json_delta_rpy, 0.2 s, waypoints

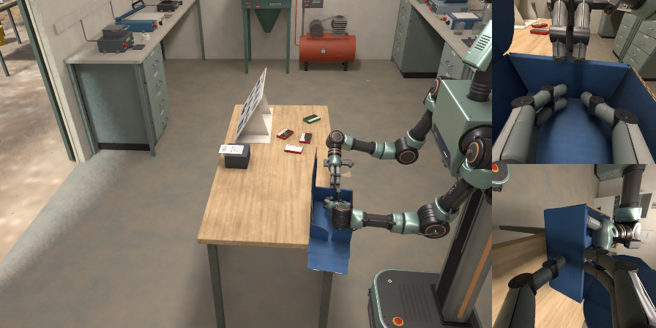R 480 -66 868, 1 86 -51, -3 51 86, 25, tips 0 -21 146, 12 21 147, -12 20 146. L 471 -25 830, 0 -91 -42, -100 0 0, 20, tips 0 19 145, 12 -18 147, -12 -18 147. Base. Camera 635 1362 1955, 13 -82 -56, -99 -13 -4

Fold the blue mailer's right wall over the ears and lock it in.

{"right": {"position": {"x": -2.3, "y": -1.9, "z": -28.0}, "rotation": {"roll": -3.1, "pitch": 1.6, "yaw": -0.4}, "grip": 0.08, "thumb": {"thumb_x": 0.0, "thumb_y": -0.4, "thumb_z": -0.1}, "index": {"index_x": 0.0, "index_y": -33.8, "index_z": -12.0}, "middle": {"middle_x": 0.0, "middle_y": -32.8, "middle_z": -12.9}}, "left": {"position": {"x": 2.0, "y": -1.4, "z": -1.0}, "rotation": {"roll": -0.4, "pitch": 0.2, "yaw": -0.1}, "thumb": {"thumb_x": 0.0, "thumb_y": 0.2, "thumb_z": -0.3}, "index": {"index_x": 0.0, "index_y": 0.1, "index_z": 0.4}, "middle": {"middle_x": 0.0, "middle_y": 0.4, "middle_z": 0.0}}, "base": {"forward": 0.0, "left": -0.2, "turn_left": 0.0}}
